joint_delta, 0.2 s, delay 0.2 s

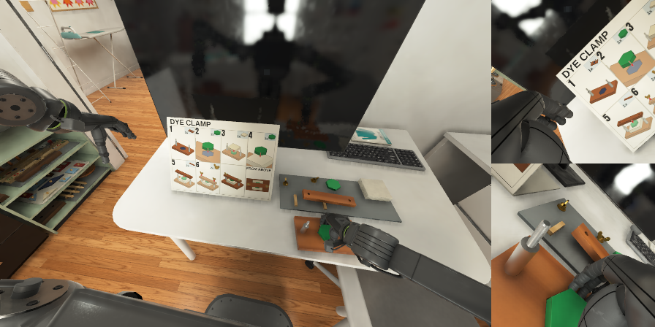R joints 24 67 -57 136 -160 67 -115, 389 -212 34, 0 0 -100, 99 11 0, 50, tips 13 9 105, 17 71 105, 3 71 105, -11 71 102, -23 68 92. L joints 32 118 -26 125 99 -50 26, 403 401 302, 0 0 -100, -100 0 0, 81, tips 13 10 103, 18 -89 104, 3 -90 105, -11 -90 102, -24 -88 86. Torso joints 662. Base. Camera 131 14 584, 69 12 -72, 17 -99 0

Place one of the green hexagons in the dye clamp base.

R523514516528539525494515t500490500i500510500m500509500r500509500l500510499 L501501499500501500500500 B500500500
